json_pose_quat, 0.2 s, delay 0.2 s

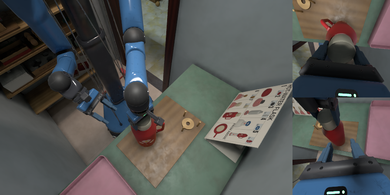R 433 -213 311, 65 29 -70, 41 -91 0, 56. L 536 -118 278, 0 0 -100, 1 -100 0, 76. Base. Camera 741 -228 867, -41 29 -86, 65 75 -6
{"right": {"position": [0.433, -0.213, 0.311], "rotation": [0.082, -0.903, -0.194, -0.375], "gripper": 0.056}, "left": {"position": [0.536, -0.118, 0.278], "rotation": [0.002, -1.000, -0.003, 0.002], "gripper": 0.076}, "base": [0.000, 0.000, 0.000]}

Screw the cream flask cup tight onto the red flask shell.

{"right": {"position": [0.434, -0.214, 0.310], "rotation": [0.082, -0.903, -0.193, -0.375]}, "left": {"position": [0.536, -0.118, 0.268], "rotation": [0.002, -0.983, 0.186, 0.001], "gripper": 0.067}}
